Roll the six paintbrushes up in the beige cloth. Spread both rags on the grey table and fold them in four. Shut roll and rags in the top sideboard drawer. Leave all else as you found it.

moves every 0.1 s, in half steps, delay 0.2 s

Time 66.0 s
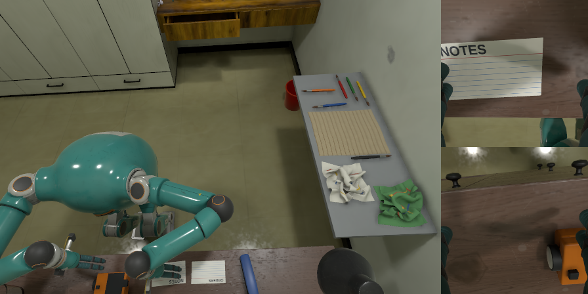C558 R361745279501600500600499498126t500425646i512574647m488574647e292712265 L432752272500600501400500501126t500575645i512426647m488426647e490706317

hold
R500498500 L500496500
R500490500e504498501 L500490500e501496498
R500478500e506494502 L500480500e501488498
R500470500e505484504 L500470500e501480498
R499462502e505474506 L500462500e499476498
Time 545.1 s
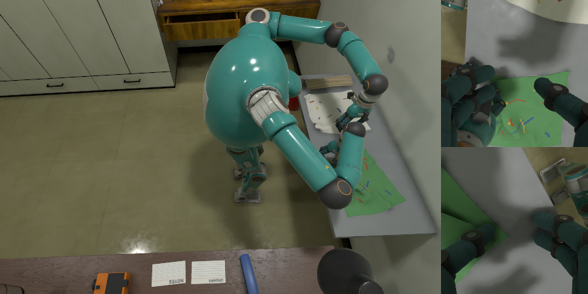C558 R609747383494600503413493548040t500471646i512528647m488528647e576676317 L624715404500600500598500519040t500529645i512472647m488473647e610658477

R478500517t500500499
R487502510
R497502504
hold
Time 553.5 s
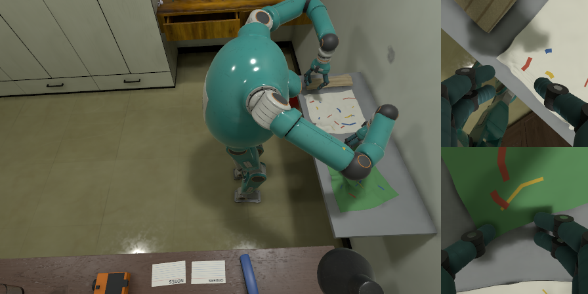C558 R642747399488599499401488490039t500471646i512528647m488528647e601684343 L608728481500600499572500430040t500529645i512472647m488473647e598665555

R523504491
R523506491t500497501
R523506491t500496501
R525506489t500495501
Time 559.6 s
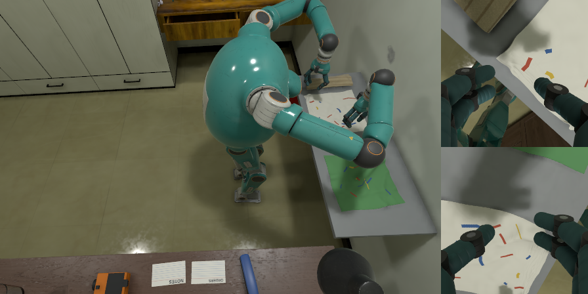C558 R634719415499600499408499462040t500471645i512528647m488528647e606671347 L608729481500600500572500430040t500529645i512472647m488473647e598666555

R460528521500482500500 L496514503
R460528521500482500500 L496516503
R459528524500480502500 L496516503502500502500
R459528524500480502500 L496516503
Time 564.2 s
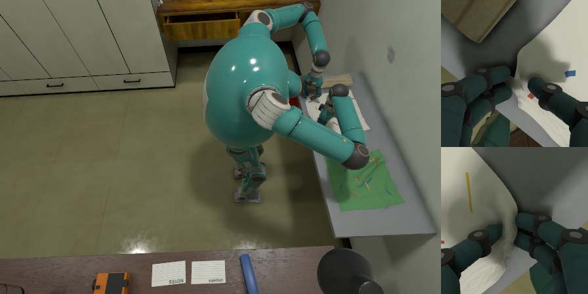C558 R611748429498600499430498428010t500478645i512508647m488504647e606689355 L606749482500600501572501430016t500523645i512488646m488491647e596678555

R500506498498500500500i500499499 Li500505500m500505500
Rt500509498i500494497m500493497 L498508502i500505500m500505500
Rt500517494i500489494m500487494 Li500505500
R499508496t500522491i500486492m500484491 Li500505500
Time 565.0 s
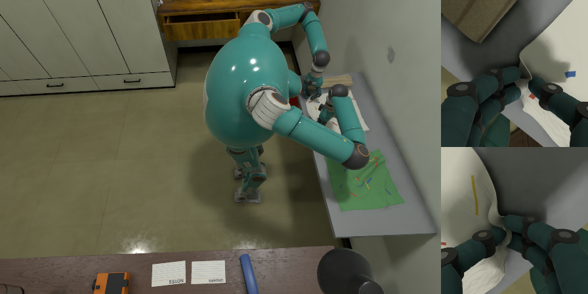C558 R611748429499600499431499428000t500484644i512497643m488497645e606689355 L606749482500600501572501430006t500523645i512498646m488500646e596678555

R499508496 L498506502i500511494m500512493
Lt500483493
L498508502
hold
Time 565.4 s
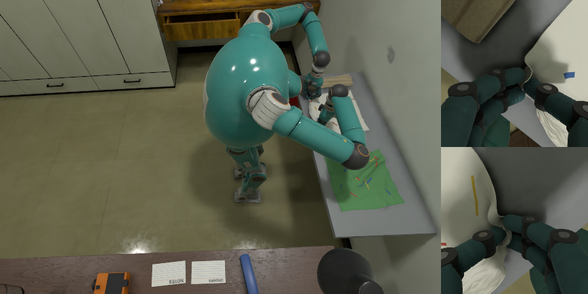C558 R611748429499600499431499428000t500484644i512497644m488497645e606689355 L606750482500600501572501430000t500517644i512502644m488504644e596679555

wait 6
L497506504
hold
R499506496 L498508502
hold
hold
hold
R499508496
L498506502
hold
L498508502
hold
hold
hold
R502498498 L501498504500498502500
R506488499500502500500 L504488503
R512480502502504500500 L512480502500494500500
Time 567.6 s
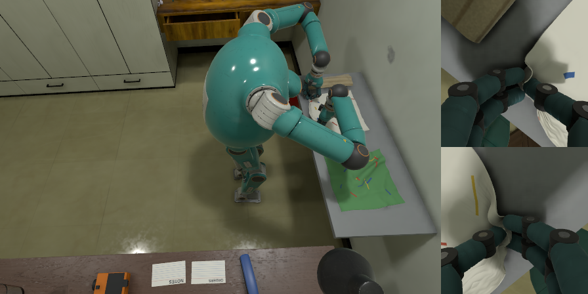C558 R611748429499600499431498428000t500484644i512497644m488497645e605689355 L606750482500600501572501430000t500517644i512502644m488504644e596679555

R514478502500508500500 L514478500500492500500
R516480502500512500500 L516478500500488500500
R519480504500514500500 L518480502500486500500
R521482503500518500500 L520482501500482502500
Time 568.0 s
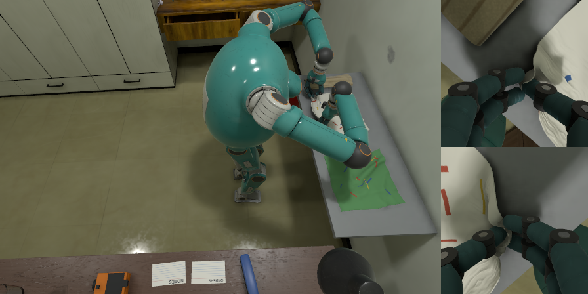C558 R614744429499600499427499431000t500484644i512497644m488497645e606687355 L608745482499600500575501434000t500516644i512502644m488504644e596676555

R521482503500520500500 L522480501500480502500
R523482503500520500500 L522480501500480500500
R523480505500520500500 L522480501500480500500
R523482505498522500500 L522480501500478500500
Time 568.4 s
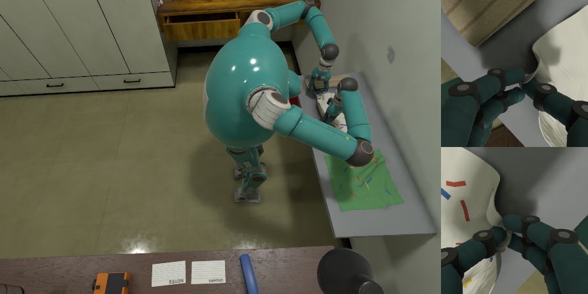C558 R618739430499600500419499442000t500484644i512497644m488497645e607685356 L613741482499600500583501445000t500516644i512502644m488504644e597674555

R525482503498524500500 L526478501500476500500
R527482504500524500500 L526480501500476500500
R529482504500526500500 L526482501500474500500
R529482504500528498500 L528482500500472500500
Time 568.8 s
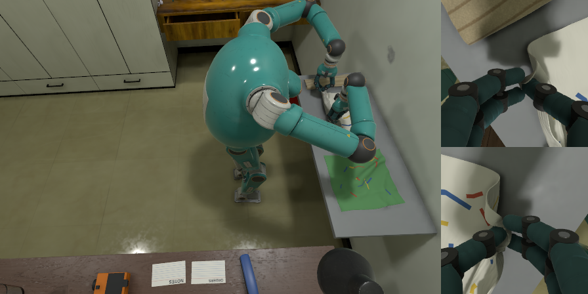C558 R623735431499600499410499457000t500484644i512497644m488497645e609683358 L619736482499600500592501460000t500516643i512502644m488504644e598672554

R529482504500530498500 L530482500500470500500
R531484504500530500500 L528482500500470500500
R531486506500530500500 L528482500500470500500
R531488506500530500500 L530486500500470500500
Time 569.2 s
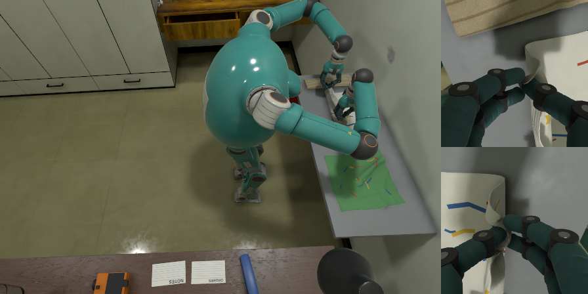C558 R630731432499600500403499477000t500484644i512497644m488497645e610681360 L625732483500600500598500481000t500516643i512502644m488504644e599670553

R531492504500530500500 L530492500500470500500t500484493
R531498504500530500500 L530500500500470500500
R531506506498530498500 L532506500500470500500
R531512506498532498500 L532512500500470500500
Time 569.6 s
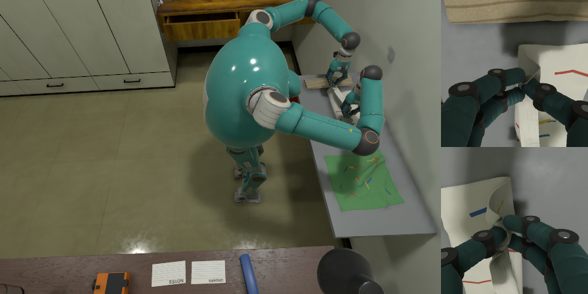C558 R637729433499600500400499500000t500484644i512497644m488497645e611679363 L631729483500600500600500504000t500516643i512502644m488504644e600669551

R531516506500532500500 L532516500500468500500
R531516504500530500500 L530518500500470500500
R531516504500528498500 L530518500500470500500
R529516506500528498500 L529518502500472500500
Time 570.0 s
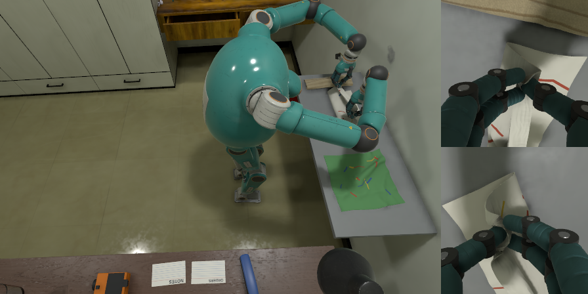C558 R644731434499600499403499524000t500484644i512497644m488497645e612680366 L638732483500600500596500527000t500516643i512502644m488504644e602670549

R529518504500526500500 L529518502500474500500
R527518504500524500500 L526520501500476500500
R525520503500522498500 L526520501500478500500
R525520503500520498500 L524520499500480500500
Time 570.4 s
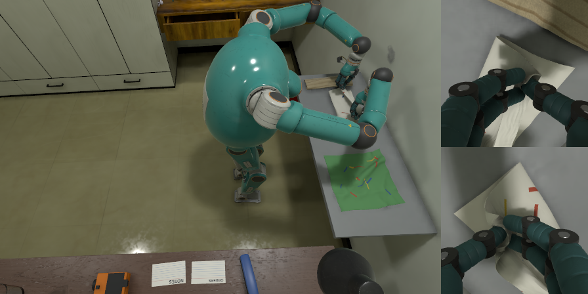C558 R650735435499600499410499543000t500484644i512497644m488497645e613681370 L645736483499600500589500546000t500516643i512502644m488504644e603673546

R523520503500518500500 L522520499500482500500
R523518503500518500500 L522520501500482500500
R522518501500518500500 L522520501500482500500
R520518501500516498500 L520520501500484500500
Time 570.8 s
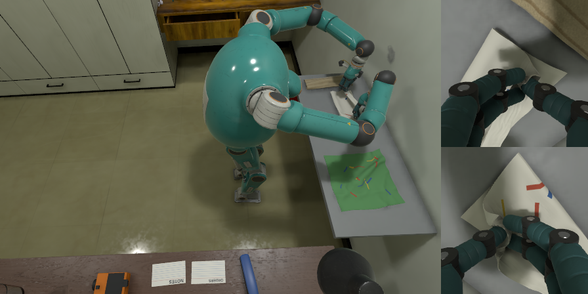C558 R655739436499600499417500556000t500484644i512497644m488497645e613683374 L650740483499600500581500559000t500516643i512502644m488504644e605675543

R520518501500514498500 L518520500500484500500
R518518502500514500500 L518518500500484500500
R516516502500514500500 L518516502502486500500
R510510501 L510510501
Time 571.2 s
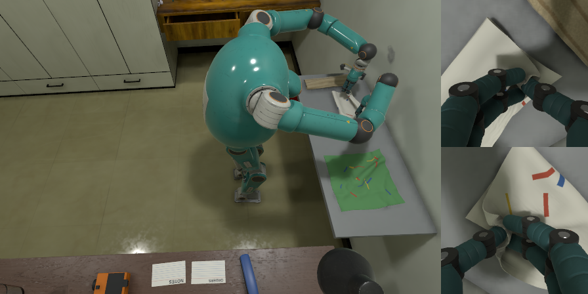C558 R660743436499600499424500566000t500484644i512497644m488497645e613684377 L654744483499600500573501569000t500515643i512502644m488504644e606677540

R504504499500504500500 L504502499500498498500
hold
hold
R496496501 L498496502
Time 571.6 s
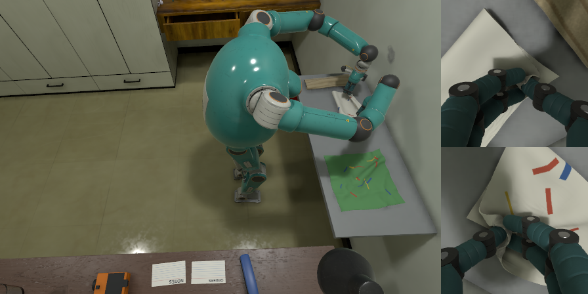C558 R662745436499600500428500570000t500484644i512497644m488497645e613685380 L656746483500600501569500572000t500515643i512502644m488504644e606679538

R494490501 L496492501
R492488501500500498500 L496488501
R490488501 L496490499
R490492501 L496492499
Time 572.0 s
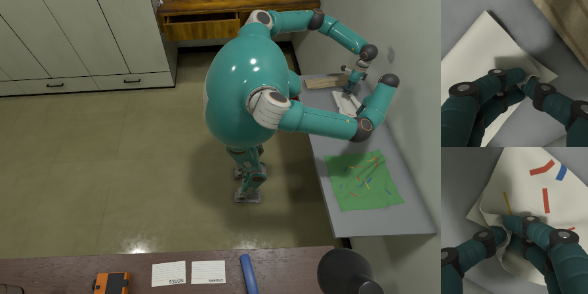C558 R661743436499600500428500570000t500484644i512497644m488497645e614684379 L656745483500600501569500572000t500515643i512502644m488504644e606678538

R492496501 L494496499i500510495
R490502501 L494502499
R490506499 L494508501
R492508499 L496510501498502502500i500510495
